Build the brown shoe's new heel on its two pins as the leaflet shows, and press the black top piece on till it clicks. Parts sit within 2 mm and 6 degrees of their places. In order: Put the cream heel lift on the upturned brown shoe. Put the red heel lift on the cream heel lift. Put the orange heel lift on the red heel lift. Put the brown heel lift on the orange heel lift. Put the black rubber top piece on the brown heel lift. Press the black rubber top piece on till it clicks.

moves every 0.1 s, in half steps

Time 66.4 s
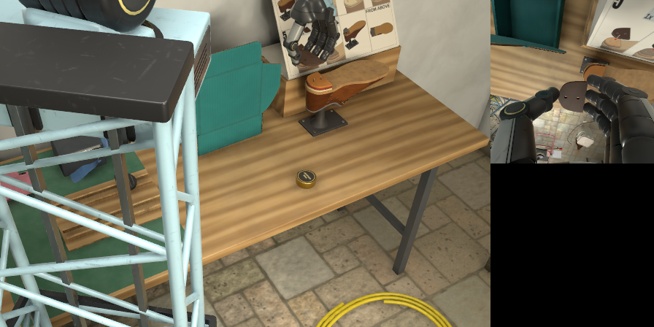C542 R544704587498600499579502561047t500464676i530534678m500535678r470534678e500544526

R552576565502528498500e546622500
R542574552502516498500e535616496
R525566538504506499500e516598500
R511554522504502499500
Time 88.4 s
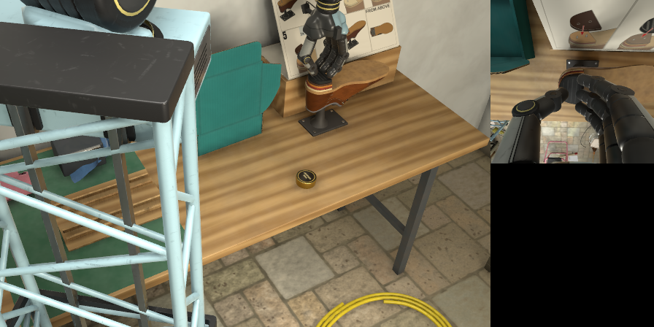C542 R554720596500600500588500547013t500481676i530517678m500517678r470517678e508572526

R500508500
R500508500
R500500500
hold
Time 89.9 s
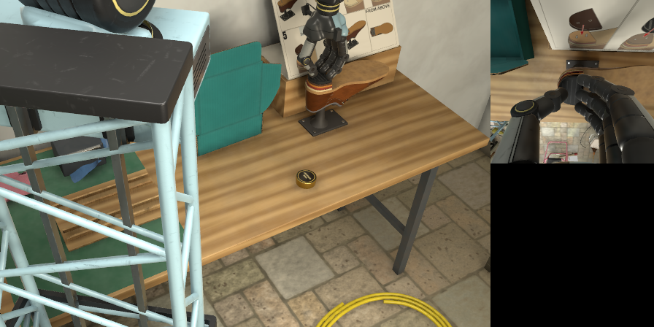C542 R554721596500600500588500547013t500480675i530517678m500517678r470517677e509574525

hold
R500516498t500498501m500502501r500502501
R498506498t500493501i500506501m500507501r500507501
R496500497t500483501i500515501m500515501r500515501
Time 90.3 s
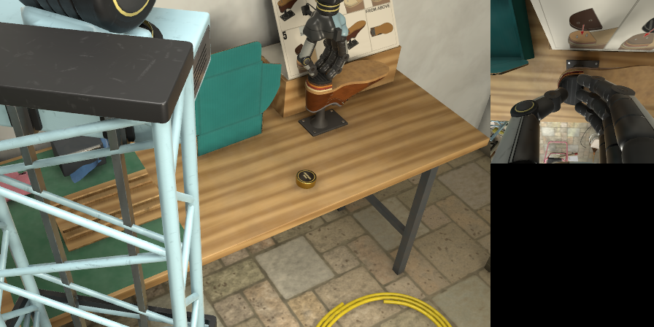C542 R554721596499600500588501547014t500480675i530517678m500517678r470517677e508574525

R495494495500498498500t500477501i500518501m500518501r500518501
R497494496t500479500i500516500m500516500r500516500
Rt500488500i500515500m500515500r500514500
Ri500509500m500509500
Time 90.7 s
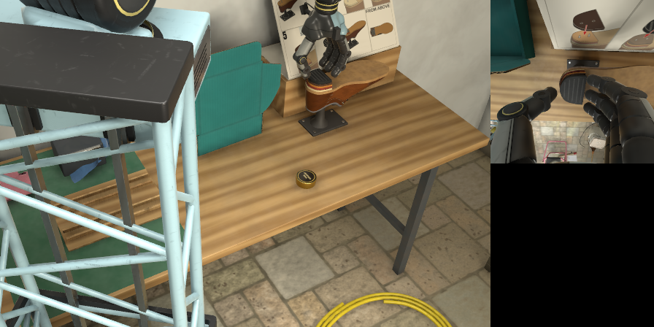C542 R554720596500600500588500548055t500458676i530536678m500536678r470536678e508571526

R500500500r500505500
hold
hold
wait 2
R500502500
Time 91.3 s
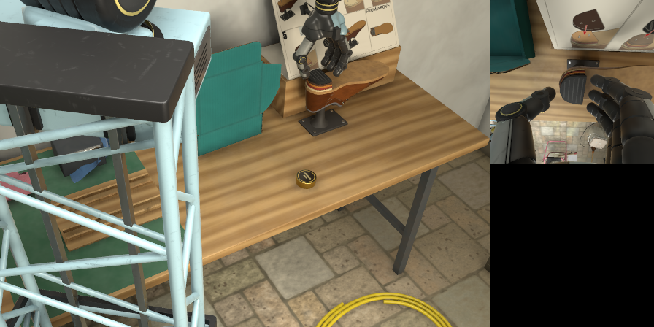C542 R554720596500600500588500548061t500457676i530541678m500541678r470541678e508571526

R500506500
R500512500
R500516500
R500516500
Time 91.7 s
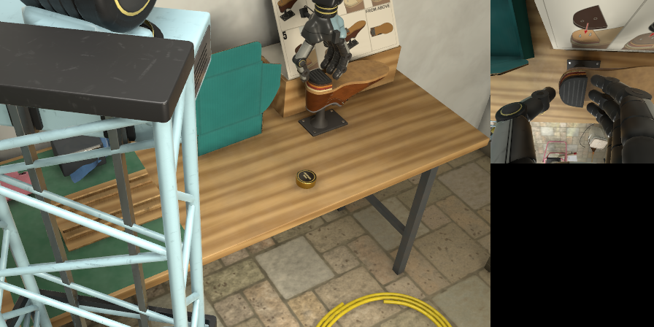C542 R554723596500600500588500548061t500457676i530541678m500541678r470541678e508574526

R500514500
hold
hold
R500500500
hold
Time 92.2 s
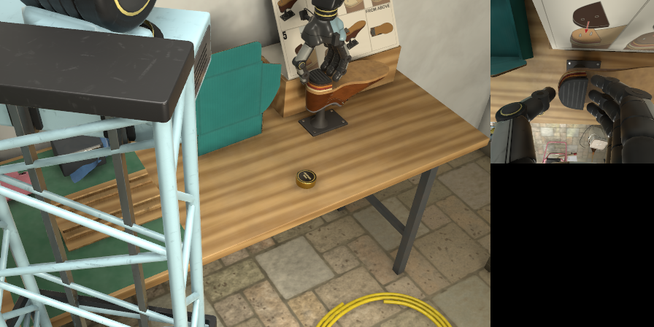C542 R554725596500600500588500548061t500457676i530541678m500541678r470541678e508576526

Rt500502500i500498500m500498500r500498500
Rt500506500i500494500m500494500r500495500
R502500500t500509500i500491500m500491500r500491500
R502500500500502500500t500511500i500489500m500489500r500489500
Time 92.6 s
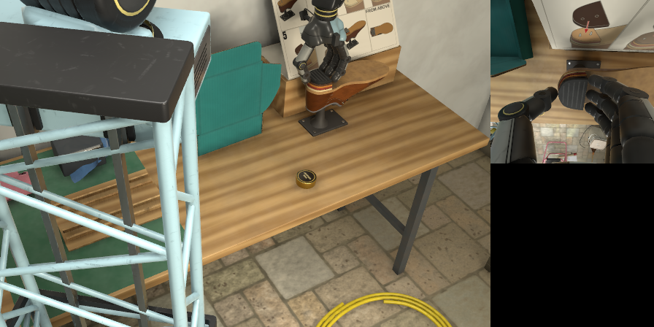C542 R554725596500600500588500547050t500462676i530536679m500535679r470536678e508576526

R500500500t500503499i500498499m500498499r500498499
Rt500510498i500496499m500497499r500498499
Rt500518494i500492497m500493497r500494497
Rt500522493i500489497m500490497r500491498
Rm500490497
Rt500521493i500487497m500488497r500489498
Rt500521494m500488498
hold
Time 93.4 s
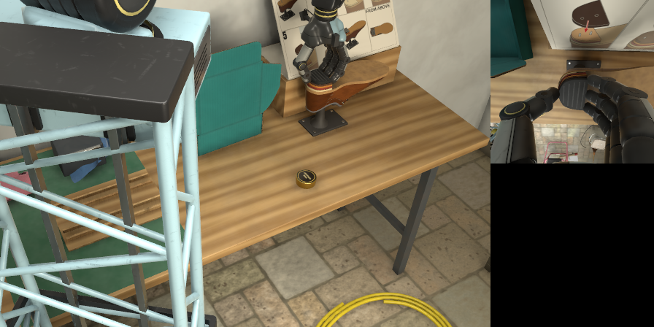C542 R554725596500600500588500547046t500464676i530535678m500534678r470533678e508576526

R502494500
R500492500
R500492500
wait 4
Rt500511497i500493499m500494499r500495499
R500494500t500501500i500499500m500500501r500500501
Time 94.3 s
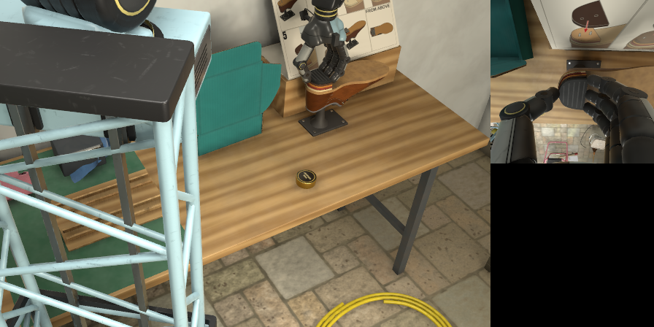C542 R554725596500600500588500547046t500464676i530535678m500534678r470533678e508576526

Rt500499500i500501500m500501500r500501500
R500496500
Rt500500499i500501499m500501499r500501499
Rt500499500i500502500m500502500r500502500
Rt500496500i500505500m500505500r500505500
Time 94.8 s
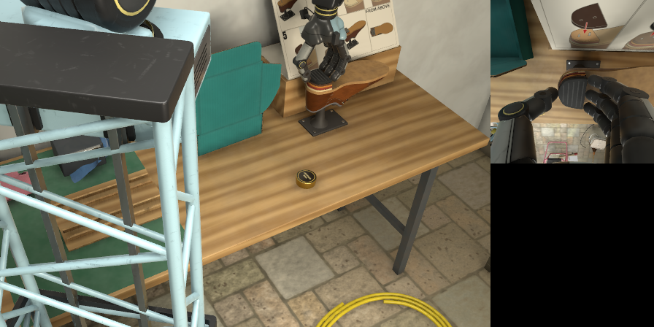C542 R554724596500600500588500547051t500462676i530536678m500536678r470535678e508575526

Rt500495500m500505500r500505500
Rt500495500i500503500
Rt500497500
Rt500499500r500501500
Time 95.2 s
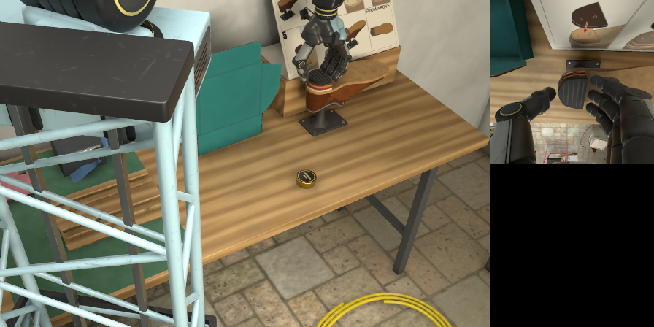C542 R554724596500600500588500547060t500457676i530540678m500541678r470540678e508575526

hold
R500500498
hold
R500490500t500497500i500504500m500503500r500504500
R498472500t500493500i500507500m500507500r500508500
R497450496t500490500i500510500m500510500r500511500
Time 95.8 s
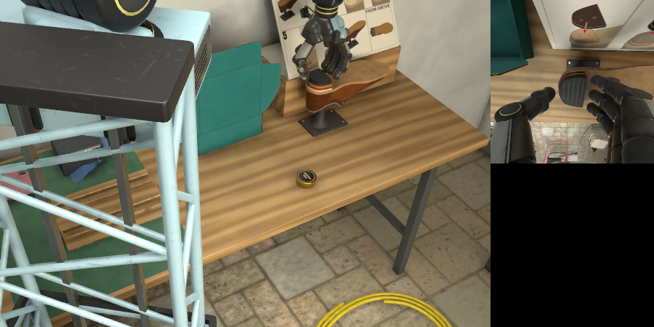C542 R554723596500600500588500547062t500456676i530542678m500542678r470541678e508572526

R495428491t500491500i500509500m500509500
R491420477
R483426459
R479442447i500501500
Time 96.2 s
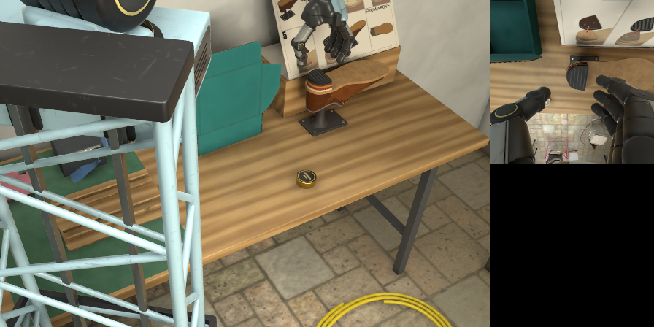C542 R551707591501600500588499547081t500447676i530551678m500551678r470551678e507553525

R477458445
R480474453
R484484466
R490490481
